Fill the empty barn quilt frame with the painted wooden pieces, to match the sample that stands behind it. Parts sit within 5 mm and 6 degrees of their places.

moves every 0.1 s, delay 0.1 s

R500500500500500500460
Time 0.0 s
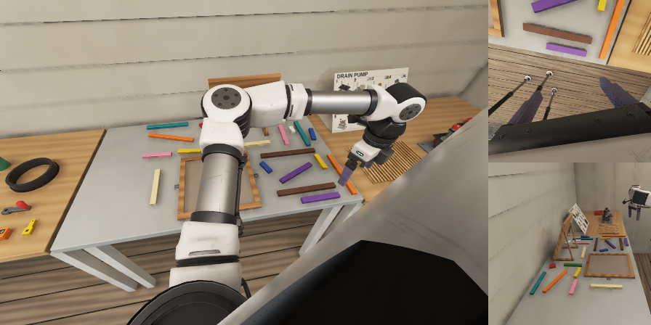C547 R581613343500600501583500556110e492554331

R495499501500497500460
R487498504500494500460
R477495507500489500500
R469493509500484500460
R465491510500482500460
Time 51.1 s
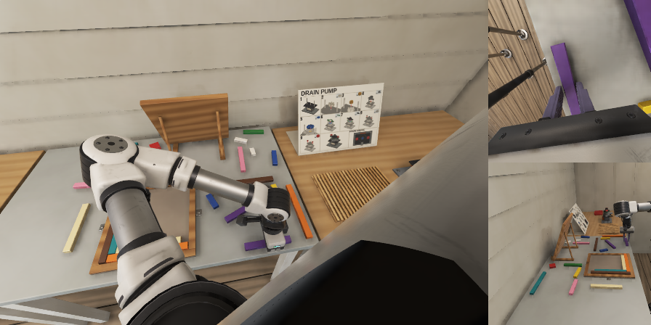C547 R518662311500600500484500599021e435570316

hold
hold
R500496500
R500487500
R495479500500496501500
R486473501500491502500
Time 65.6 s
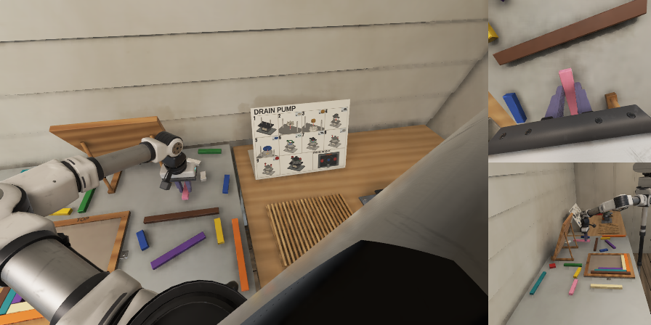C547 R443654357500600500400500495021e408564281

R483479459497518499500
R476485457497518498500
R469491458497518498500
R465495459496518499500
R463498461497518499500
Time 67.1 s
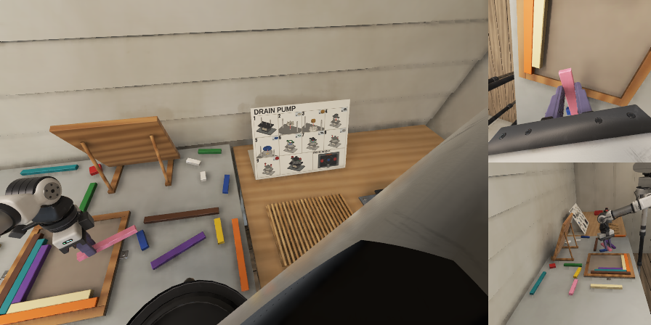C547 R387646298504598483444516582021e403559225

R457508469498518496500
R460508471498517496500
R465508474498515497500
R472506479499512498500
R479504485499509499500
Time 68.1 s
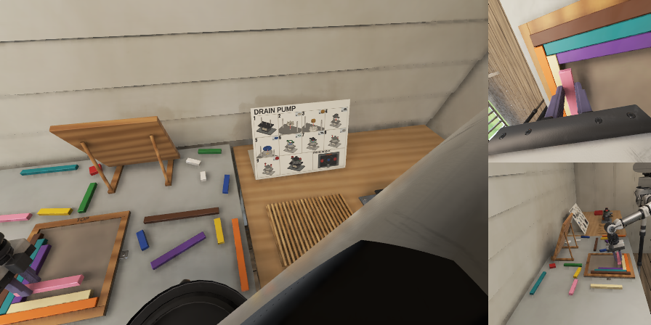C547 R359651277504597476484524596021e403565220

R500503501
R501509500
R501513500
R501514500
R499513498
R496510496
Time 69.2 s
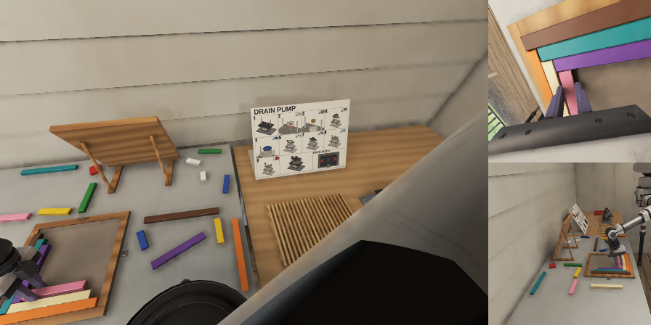C547 R358659275504597476484524596021e403570220

hold
hold
hold
R500500499
R500500496
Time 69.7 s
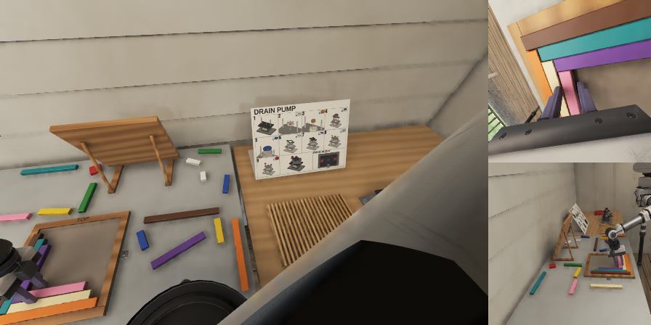C547 R358659275504597476484524596030e403570220

R501500494
R501500494
hold
hold
R500500501
R499498502
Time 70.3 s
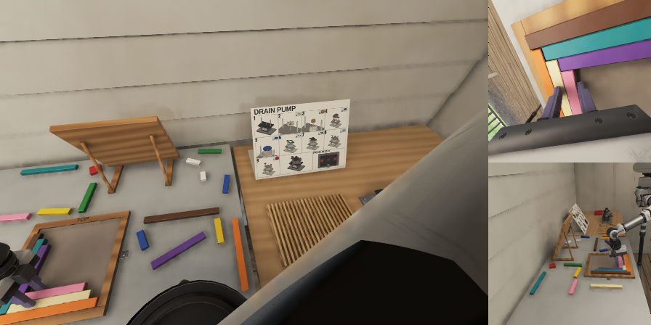C547 R358659273504597476484524596030e403570218

R499492504
R501484506500500500540
R509479511501501500540
R519477517503502500540
R527477525504502500540
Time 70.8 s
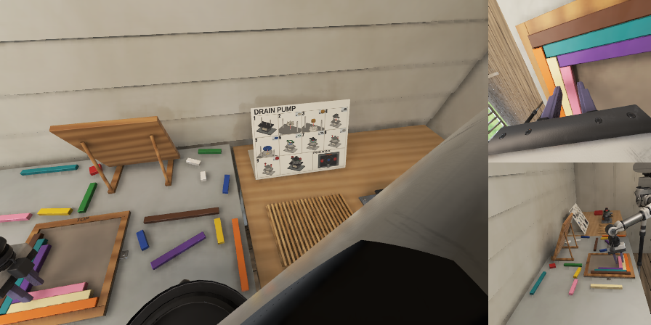C547 R360653276504597477484524596030e404566219

R532478532504502500532
R536483536504502500500
R537489536504502500500
R539494536504502500500
R540496535504502500500
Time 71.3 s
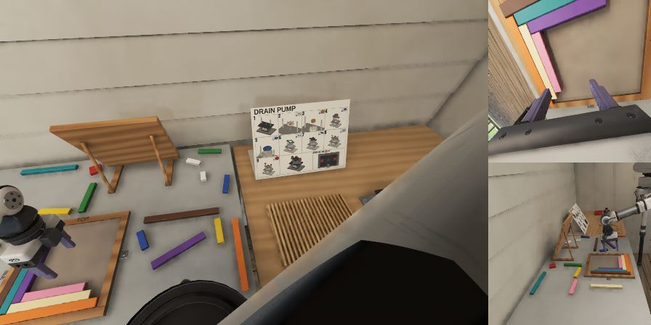C547 R377643293503599484488516598073e404560221

R541499534503502500500
R541500534503502500500
R541501534503501500500
R542502533503501500500
R542503532
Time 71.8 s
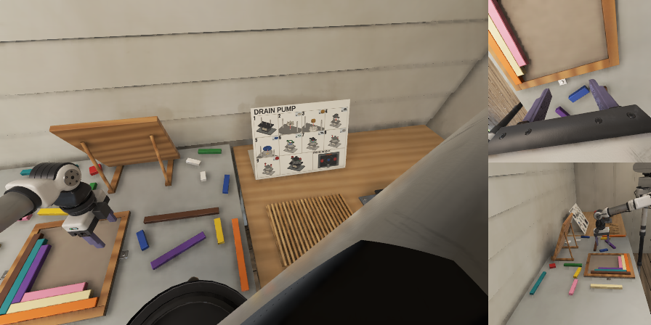C547 R400643312501599490491510599073e402559232

R542503533502501500500e496508530
R541503534503502500500e498508533
R541503534
R540503534
R539504535502501500500
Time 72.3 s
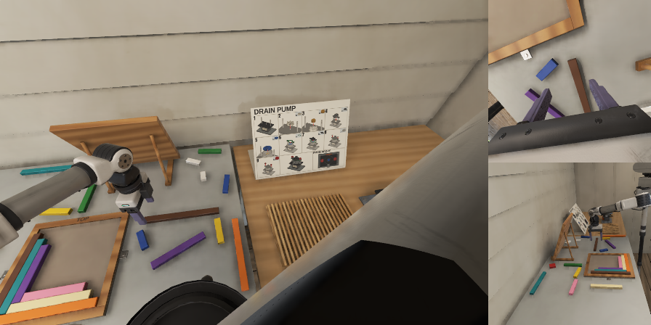C547 R422644331501600494493506600073e401562251

R538504537
R536503539
R534503541501500499500
R531504542502501500500
R528504544
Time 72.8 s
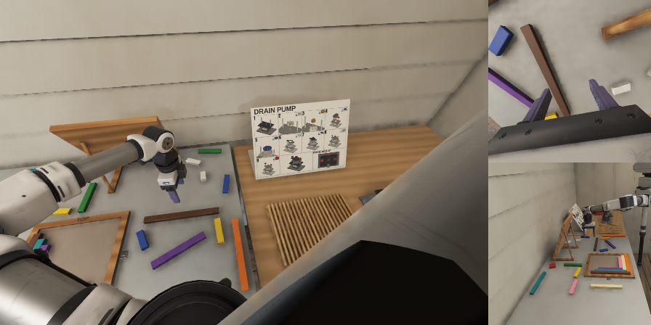C547 R443646352501600495494505600073e406565275

R525504546
R521504548501500500500
R517505550
R512505551502501500500
R508505552
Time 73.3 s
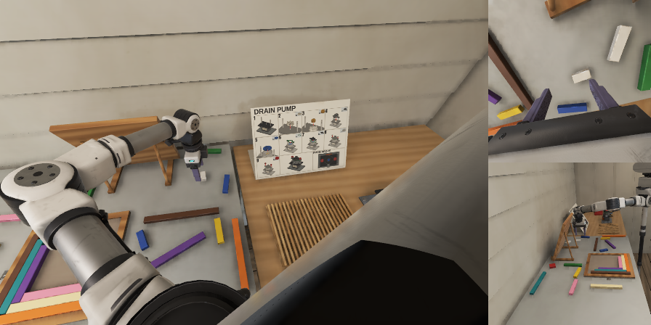C547 R456648378500600497495503600073e419570300

R504505553
R501505552
R498505547502501500500
R497504540
R497504530
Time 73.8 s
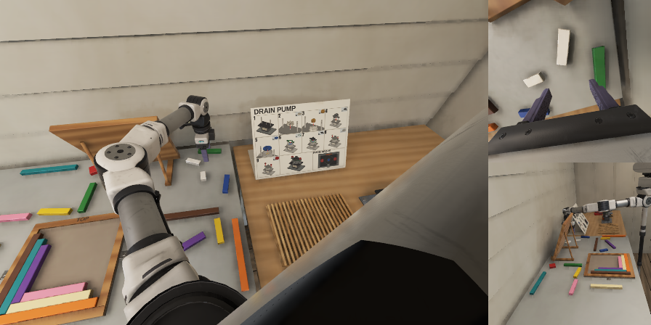C547 R458651405501600498496502600073e439578319

R498503522
R498501512
hold
hold
R499500500
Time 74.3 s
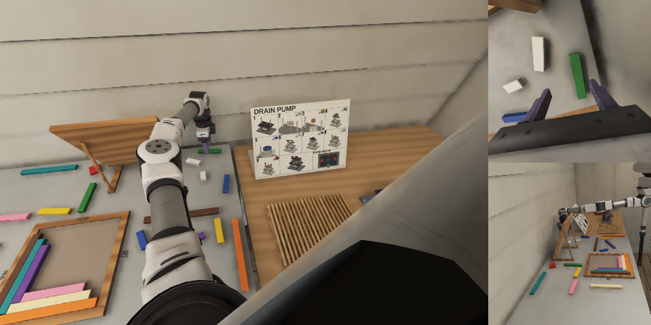C547 R458652415501600499497501600073e452581326

R499502501
R500509502501501500500
R500517502500502500500
R500520502
R500518501
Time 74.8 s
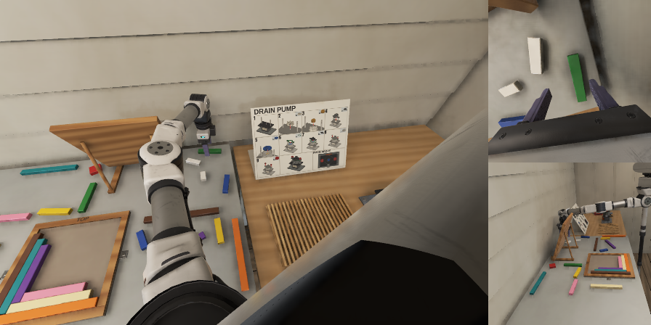C547 R457655416500600500498500600073e454584327

R500512500
R499507500
R500503500
hold
hold
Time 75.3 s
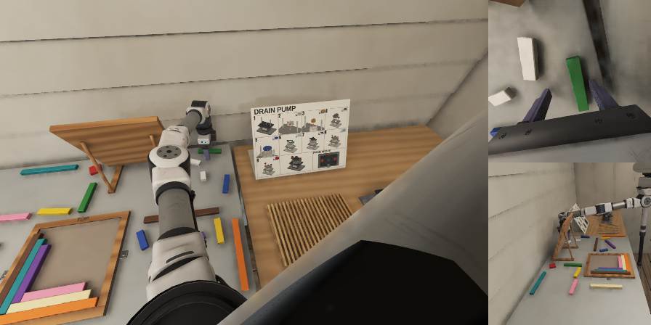C547 R457661416500600500499500600073e456587327

hold
R500500500501500500484
hold
hold
hold
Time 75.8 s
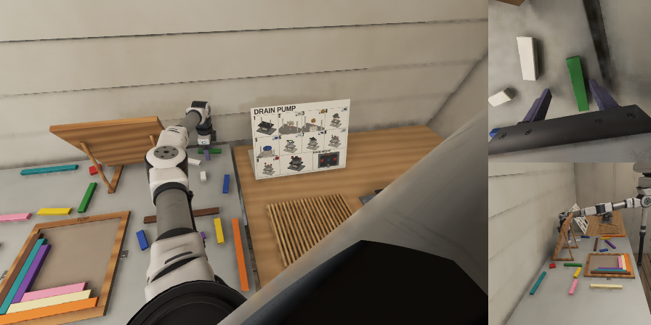C547 R457661416500600501499499600073e455587327

hold
hold
hold
hold
R500500500499500500460
R500500500499500500460
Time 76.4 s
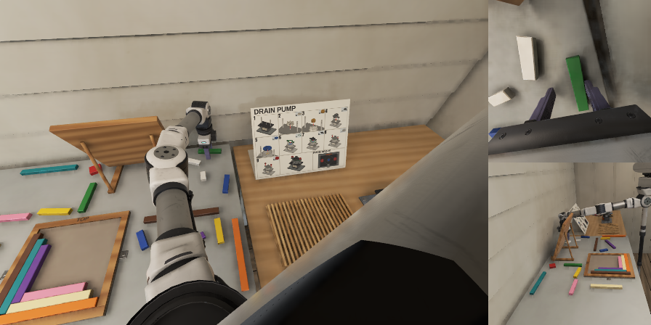C547 R457661416500600500499500600050e455587327

R500500500500500500469
hold
hold
hold
R500495500
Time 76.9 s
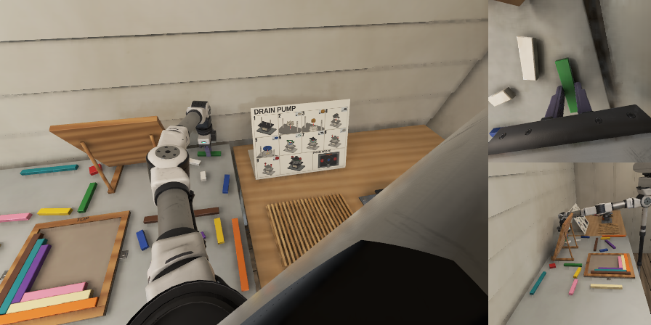C547 R457661416500600500499500600021e455587327

R500487500
R500479495500502501500
R499474485500507501500
R497472473500512501500
R495472461499514502500
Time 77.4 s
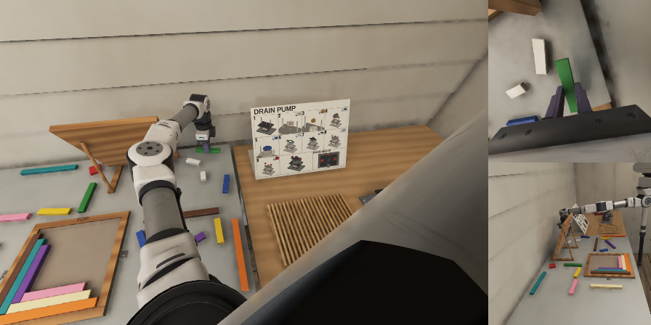C547 R457652412499600501506500600021e448581324

R494477452498516503500
R493483448498517502500
R490489448498516502500
R487494448498516502500
R484497448498516502500
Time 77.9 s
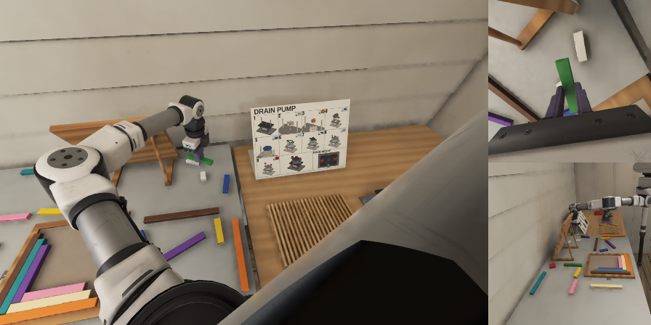C547 R453642386493600500535502594021e424569306

R481499448497516502500
R478501450497516502500
R475502452497516502500
R472503453498515502500
R470503454498515502500
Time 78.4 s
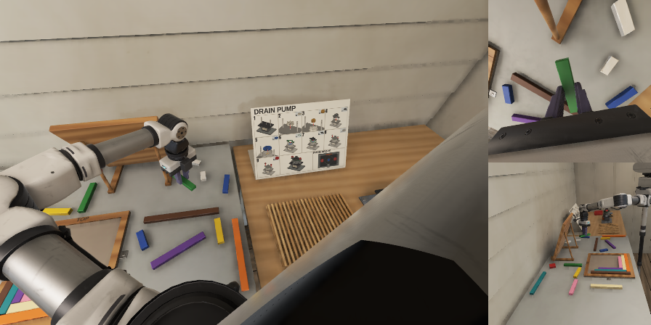C547 R441643358489599499561508579021e410563283

R468503456497515503500
R466504458497516503500
R464505460497515502500
R462505461497515502500
R461504462496515502500
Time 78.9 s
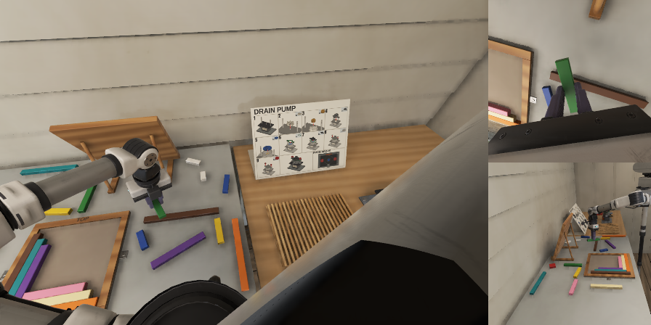C547 R423645335484599498580514558021e402559258

R460505464496515503500
R459506465497515503500
R458506467497516502500
R460506469496514502500
R464506474497512502500
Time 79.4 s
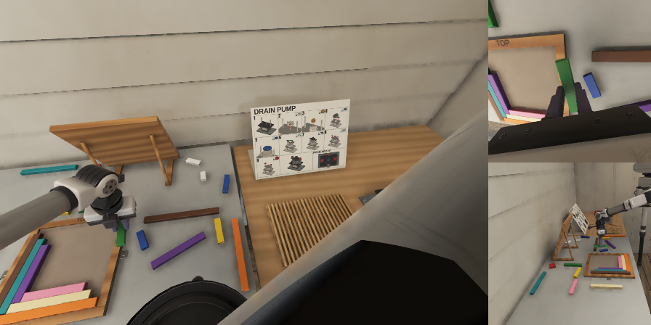C547 R400648315480598497593520531021e402556236

R471506479497510502500
R479505484498508502500
R487503490499505501500
hold
hold
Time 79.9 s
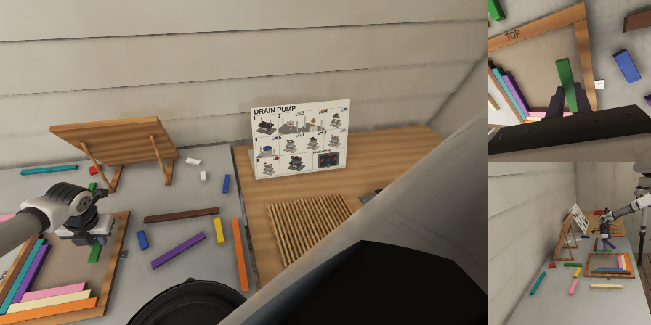C547 R388650306477597496596524516021e404556227

hold
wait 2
B501503500
B502511500
B504519500
B506526500
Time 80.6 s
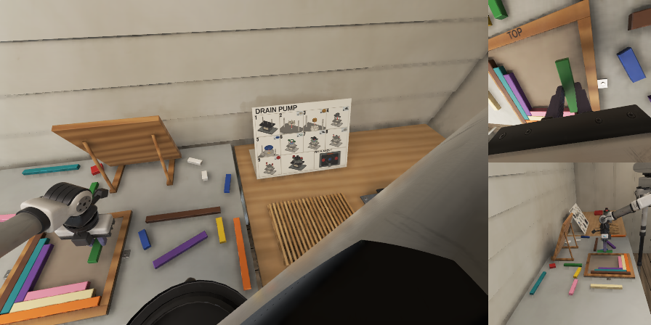C547 R388650306476597496596524516021e404556227

B507531500
B507535500
B508538500
B508538500
B508537500
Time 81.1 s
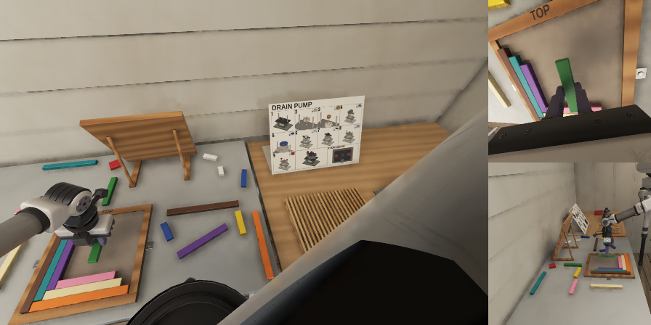C547 R388650306477597496596524516021e406556228

B507533500
B506528500
B505522500
B504516500
B502508500
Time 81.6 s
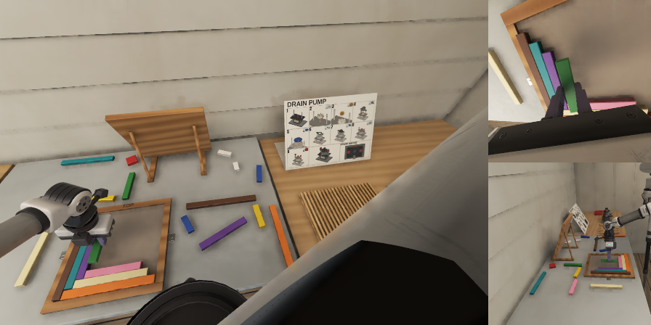C547 R388650306477597496596524516021e405556227

hold
hold
R500506500 B500500500
R499513500
R499516500
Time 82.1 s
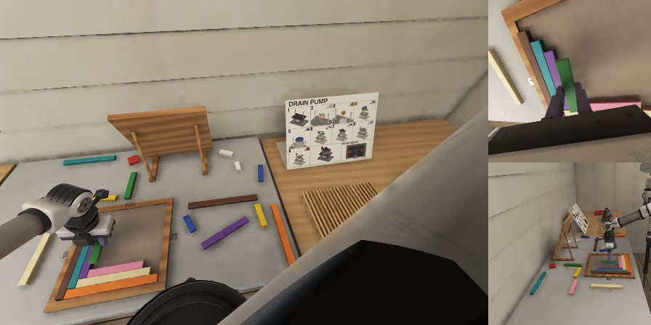C547 R388652306477597496596524516021e403556227

R499514500
R499511497
R497508495
R497505495
R499503497500500500510
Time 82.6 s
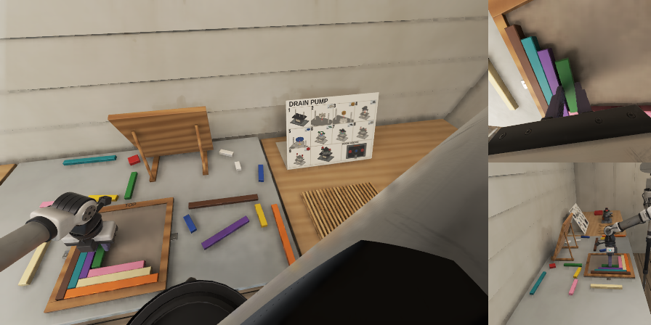C547 R387659305477597496596524516021e403560227

R500501499500500500509
hold
hold
R499500500
R497500500
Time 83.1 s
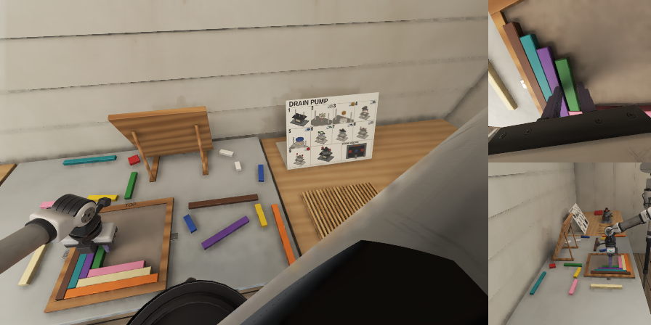C547 R387659304477597496596524516030e403560227

R495500499
R495500499
R496500499
hold
hold
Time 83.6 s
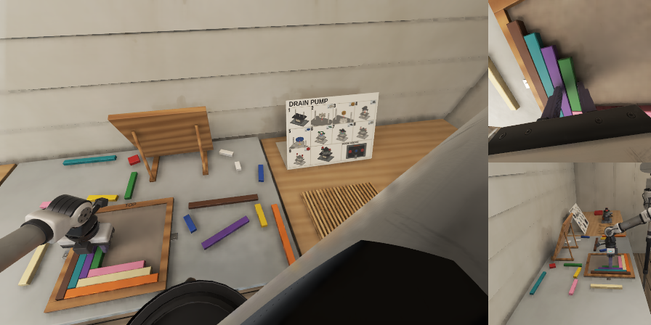C547 R385659304477597496596524516030e403561226

hold
R501500500
R502498501
R503492501
R504485501500499500508
R503479503502493499500
R502478508503487498500
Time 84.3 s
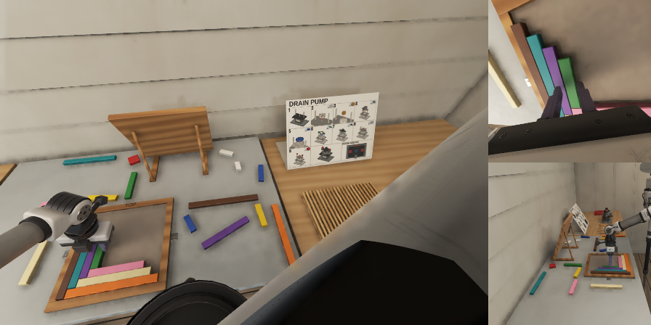C547 R386656304477597496596524517030e403558226

R497482514504484498500
R492488519504483498500
R489493521504483497500
R488496522504483497500
R488497522503483497500
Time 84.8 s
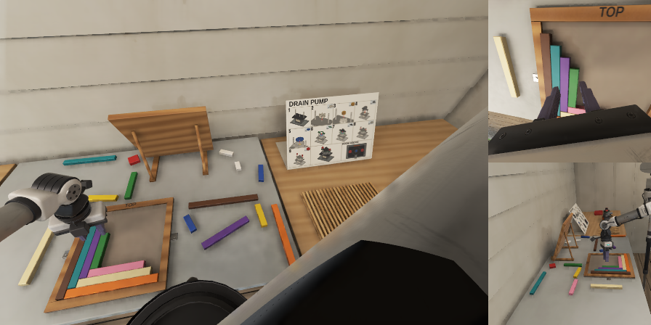C547 R384647312481598497587518545038e403557230

R488499523503483498500
R488500523503482498500
R487500522503482498500
R487501522503483498500
R488501522503483497500
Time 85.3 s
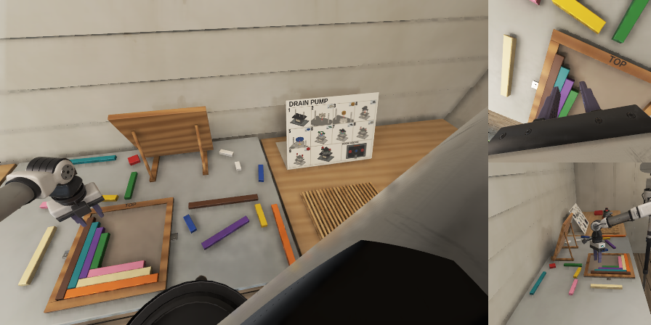C547 R377646324487599498568511573038e401562241

R488501522503483497500
R488502522502483498500
R488503522502483498500
R488503523502483497500
R488503523501482497500
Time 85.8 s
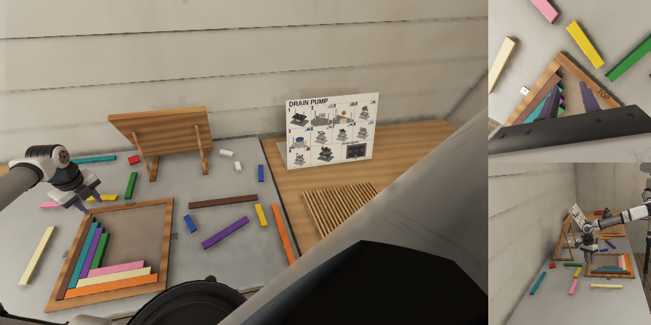C547 R370647337493600499541504591038e400567254

R488504522501482498500
R488505522501483498500
R488506522501483497500
R491508519501485498500
R493508514501488499500
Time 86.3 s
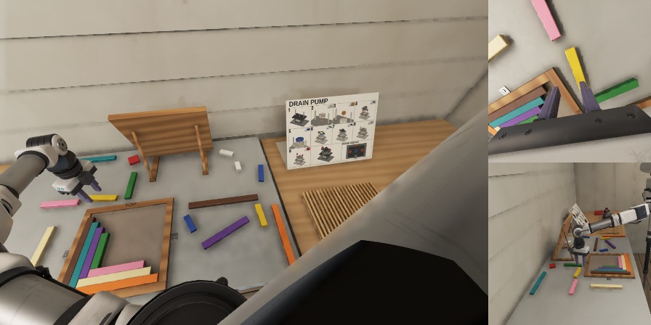C547 R363649349499600499509501600038e403574270

R496505508501493499500
hold
hold
hold
hold
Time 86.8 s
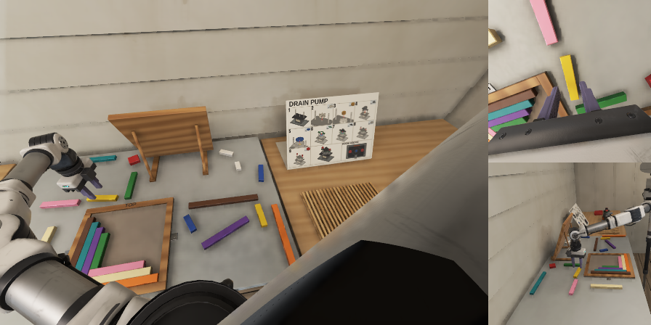C547 R362652353500600501497499600038e405577276

hold
R499499500
hold
R499500500
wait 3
R501509502499501500500
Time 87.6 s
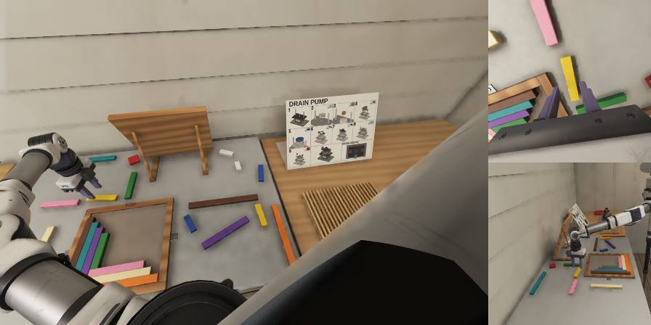C547 R361651353500600501497499600038e405577276

R501518503
R501521502500501500500
R500518501
R500512500
R500507500
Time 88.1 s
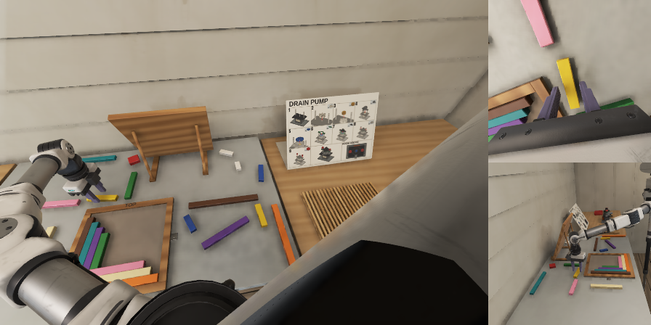C547 R361659354500600500499500600038e406581278

R500503500
hold
hold
hold
R500500500500500500474
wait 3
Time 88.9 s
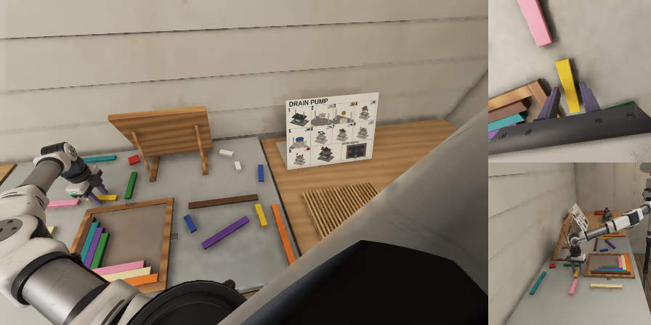C547 R361661354500600500499500600038e406582278

hold
hold
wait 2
R500496500
R500488500
R501479498499500500500
